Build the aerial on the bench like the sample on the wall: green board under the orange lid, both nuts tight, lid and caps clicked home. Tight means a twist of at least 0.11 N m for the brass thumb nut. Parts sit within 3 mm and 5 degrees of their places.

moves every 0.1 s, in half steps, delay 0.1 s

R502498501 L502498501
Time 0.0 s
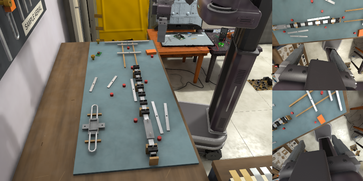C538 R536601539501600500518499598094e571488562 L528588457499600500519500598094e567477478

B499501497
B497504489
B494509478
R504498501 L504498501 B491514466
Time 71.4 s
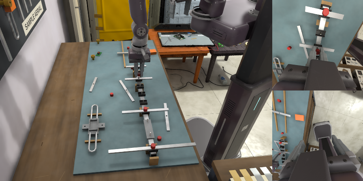C538 R564601548501600500585499553094e603488538 L506643464500600500600500510015e507516464

L502512499
L503512501
L503512501
L502510499
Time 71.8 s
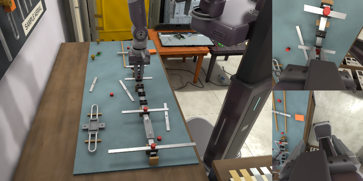C538 R564601548501600500585499553094e603488538 L506646464500600500600500510015e506519464

L502510499
hold
hold
hold
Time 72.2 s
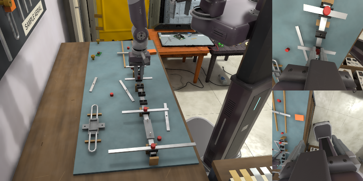C538 R564601548501600500585500553094e603488538 L506646464500600500600500510014e506520463

hold
L502504499500500500513
L502500499
L502498499
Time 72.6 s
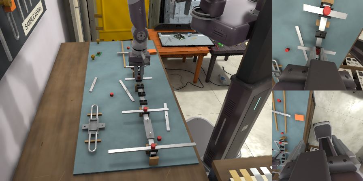C538 R564601548501600500585499553094e603488538 L506646464500600500600500510016e506520463

L502496499
L503478501
L501460502
L488458504500494500500
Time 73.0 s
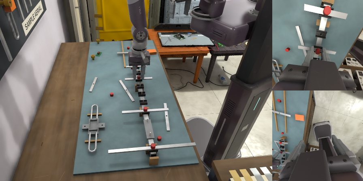C538 R563601548501600500585499553094e603488538 L506645464500600500600500510027e506518463

L472472506500486500497
L449494511500472500500
L433516516500462500500
L428538518500464500500
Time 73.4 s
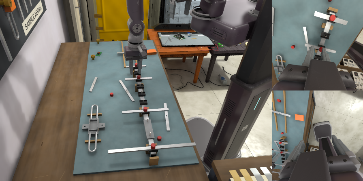C538 R564601548501600500585499553094e603488538 L500639466500600500598500520027e507513466

L432548516500474500500
L452548512499486503500
L476540506499494503500
L495522503
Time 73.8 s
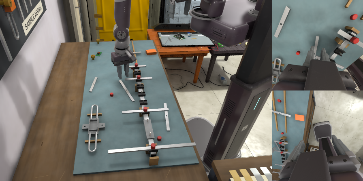C538 R563601548501600500585499553094e603488538 L486649469501600500592499539024e502524469

L500506500
hold
hold
hold
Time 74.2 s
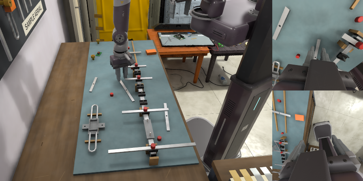C538 R564601548501600500585499553094e603487538 L485652469500600500592500540024e501527469

L503514501
L503530501
L503534501
L502528499
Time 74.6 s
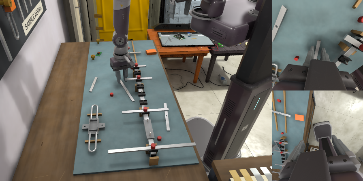C538 R564601548501600500585499553094e603488538 L485656470500600500592500540024e500530469

L502518499
L502510499
hold
L502500499501500502475
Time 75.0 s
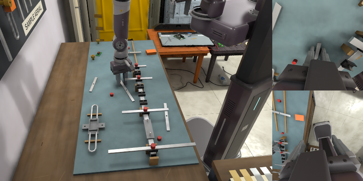C538 R564601548501600500585499553094e603488538 L485660469500600500592500540024e499534469

hold
hold
L503500501
hold
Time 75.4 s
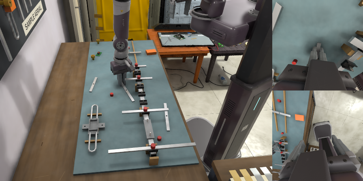C538 R564601548501600500585499553094e603488538 L485660469500600500592500540010e499535469

hold
hold
L503498501
L502494499
L495488498
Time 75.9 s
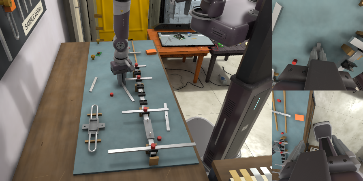C538 R564601548501600500585499553094e603488538 L485660469500600500592500540010e499535469

L487480498500500500500
L483476498
L485474497
L491464496
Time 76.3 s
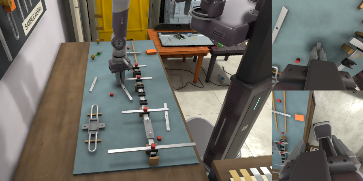C538 R564601548501600500585499553094e603488538 L483657469500600500592500540010e500532469

L499450489500498500500
L509436475500486500500
L516430457500468500500
L522450436499448498500
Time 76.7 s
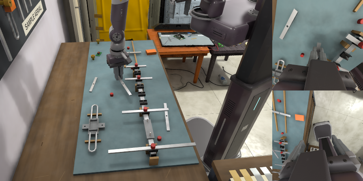C538 R564601548501600500585499553094e603488538 L482647467499600500590500543010e502523467

L527474420499432498500
L529490411499424498500
L531496410499422498500
L532498408499420498500
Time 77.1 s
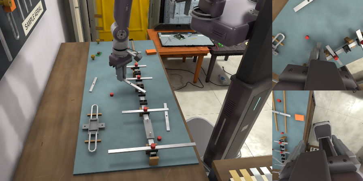C538 R564601548501600500585499553094e603488538 L486640451500600500563500578010e506517455

L532498408498420501500
L531498410498422501500
L531498410497426499500
L527506424499450498500
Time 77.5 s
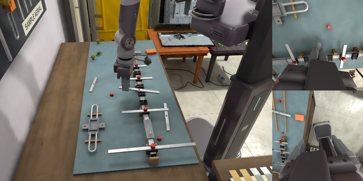C538 R564601548501600500585499553094e603488538 L492640433499600501512500599010e511517441

L521512441
L512510468
L505504488
hold
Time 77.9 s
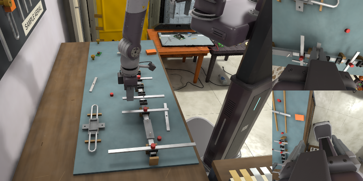C538 R564601548501600500585499553094e603488538 L496642420500600501490499600010e515519432

hold
hold
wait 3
L501498502
hold
